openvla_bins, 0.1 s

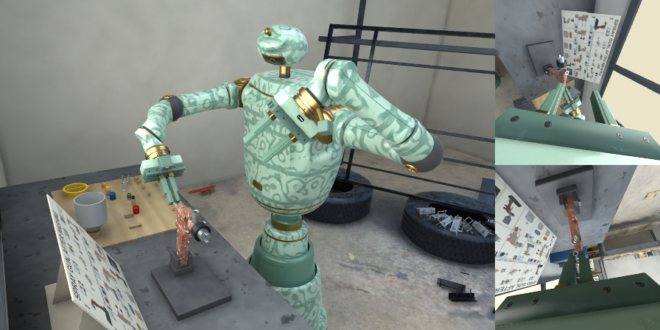R -200 92 1045, 38 85 -37, 85 -16 50, 7. L 24 -37 824, -74 64 22, -65 -59 -48, 52. Base. Camera 708, 4 -93 -37

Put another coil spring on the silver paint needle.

129 128 127 128 128 128 1 128 128 128 128 128 128 120 128 128 128
